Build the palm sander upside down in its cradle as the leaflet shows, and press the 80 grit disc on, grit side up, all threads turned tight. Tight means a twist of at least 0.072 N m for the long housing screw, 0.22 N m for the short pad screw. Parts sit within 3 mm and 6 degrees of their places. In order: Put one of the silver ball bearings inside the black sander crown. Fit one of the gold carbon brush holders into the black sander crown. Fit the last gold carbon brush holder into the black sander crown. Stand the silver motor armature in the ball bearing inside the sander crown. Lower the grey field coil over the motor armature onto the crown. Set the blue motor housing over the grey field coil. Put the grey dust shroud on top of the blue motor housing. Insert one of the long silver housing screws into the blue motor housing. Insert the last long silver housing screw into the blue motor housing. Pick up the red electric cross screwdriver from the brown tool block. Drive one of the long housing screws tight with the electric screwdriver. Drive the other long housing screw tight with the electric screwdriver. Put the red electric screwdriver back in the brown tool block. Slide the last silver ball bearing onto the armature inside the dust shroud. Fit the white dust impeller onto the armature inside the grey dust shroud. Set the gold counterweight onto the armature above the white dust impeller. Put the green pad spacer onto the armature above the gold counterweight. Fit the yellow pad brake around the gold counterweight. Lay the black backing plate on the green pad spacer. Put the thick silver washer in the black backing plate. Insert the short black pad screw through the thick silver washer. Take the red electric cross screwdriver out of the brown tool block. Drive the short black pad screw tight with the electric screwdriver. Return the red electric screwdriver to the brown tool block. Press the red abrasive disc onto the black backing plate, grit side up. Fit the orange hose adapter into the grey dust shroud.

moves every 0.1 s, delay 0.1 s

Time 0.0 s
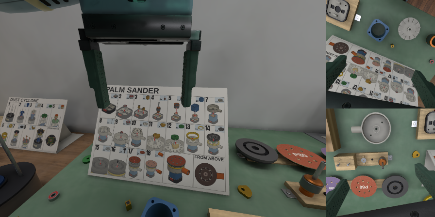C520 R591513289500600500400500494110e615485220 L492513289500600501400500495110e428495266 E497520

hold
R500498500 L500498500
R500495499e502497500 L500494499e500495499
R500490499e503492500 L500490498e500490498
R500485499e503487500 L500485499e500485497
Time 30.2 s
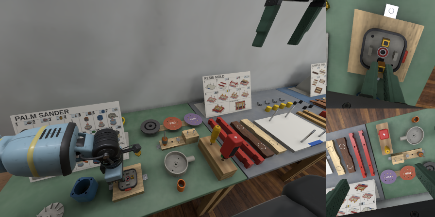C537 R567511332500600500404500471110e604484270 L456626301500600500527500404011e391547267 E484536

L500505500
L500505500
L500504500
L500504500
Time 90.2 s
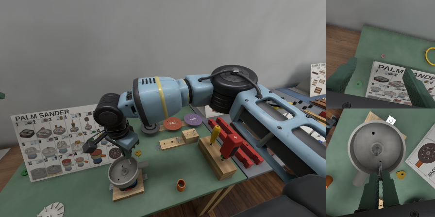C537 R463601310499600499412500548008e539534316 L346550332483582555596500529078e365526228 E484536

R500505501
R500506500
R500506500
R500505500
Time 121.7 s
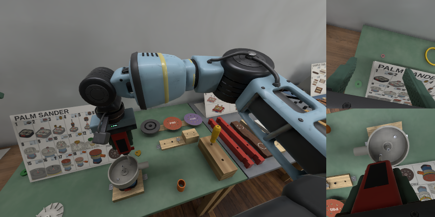C537 R463583308500600500406500467042e540524314 L347549331483582555596500529078e365525228 E484536

hold
hold
R500507500
hold
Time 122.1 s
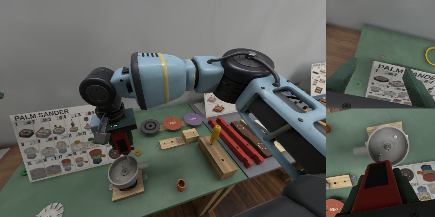C537 R463583308500600500406500466042e540524314 L347549331483582555596500529078e365525228 E484536

hold
hold
hold
R500505500500501501500
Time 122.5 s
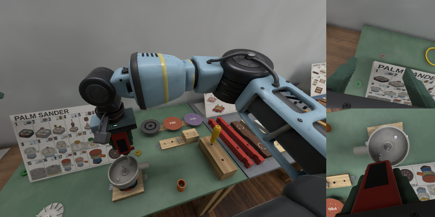C537 R463583308500600500406500465042e540524314 L347549331483582555596500529078e365525228 E484536

R500502500500499500500
R500500500500498500500
R500498500500498500500
R500496500500498500500
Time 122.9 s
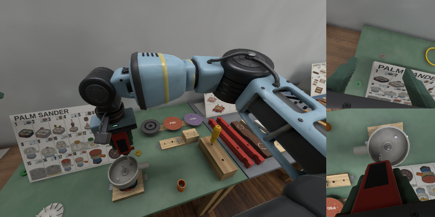C537 R464583308500600500407500463042e540524313 L347549331483582555596500529078e366525228 E484536

R500495499
R500496499
hold
hold
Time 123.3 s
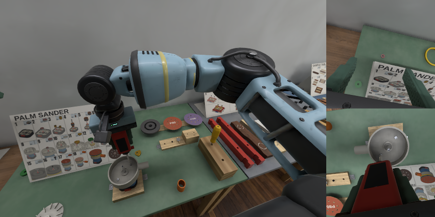C537 R464581308500600500408500462042e540524313 L347549331483582555596500529078e366525228 E484536

hold
R500486500
R502472500
R510467501
R521470502500501500500e521484499
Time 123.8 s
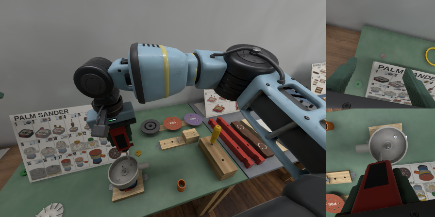C537 R464574308500600500408500462042e542520313 L347549331483582555596500529078e366525228 E484536

R536479503e536489503
R549490504499502500500e548495505
R557501505499502500500e556502503
R560506506500502500500e560505500
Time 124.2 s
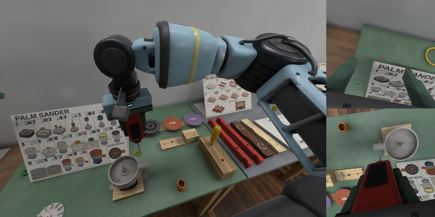C537 R482567310499600500407499464042e562518314 L346550332483582555596500529078e365526228 E484536

R562509505499502499500e561510497
R562509505499503499500e560511492
R561510505500503500500e560513487
R561512505500502500500e559516482
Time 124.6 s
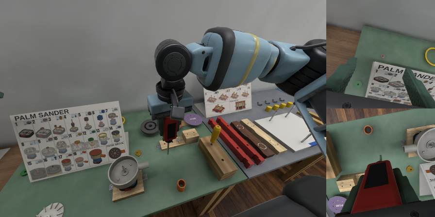C537 R508571313499600500405499467042e589523311 L347549332483582555596500528078e365526228 E484536

R561510505500502499500e557516478
R561509505499503499500e555517472
R561510505e552519468
R561512506500502500500e549521463
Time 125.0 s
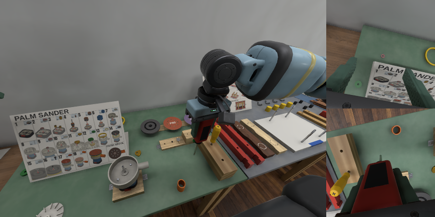C537 R535576316499600500404499471042e614530299 L347549332483582555596500528078e366525228 E484536

R558515506
R553516505500501500500
R540519503
R524518502
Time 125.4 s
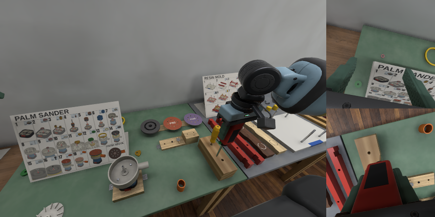C537 R560583318499600500404499473042e630540284 L346550332483582555596500528078e365525228 E484536

R510512501500500499500
hold
hold
hold
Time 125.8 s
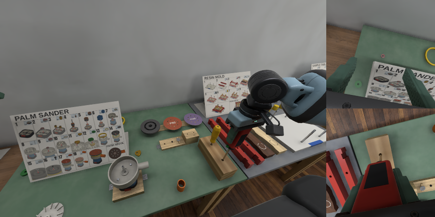C537 R564587319500600500404500473042e631541282 L347550332483582554596500529078e366525228 E484536

R500505501
R501513502
R501520501
R500523500
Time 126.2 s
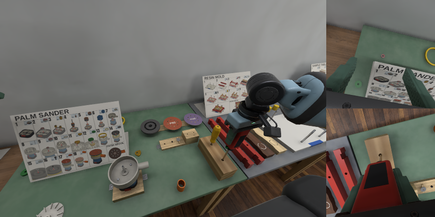C537 R564591319500600500404500473042e631543282 L347550332483582555596500529078e365525228 E484536

R500526500
R500526500
R500521500
R500513499
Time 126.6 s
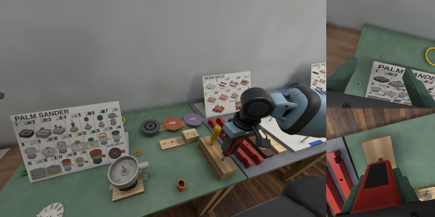C537 R564603319500600500404500473042e632545282 L347550332483582554596500529078e365525228 E484536

R500506499
hold
hold
hold
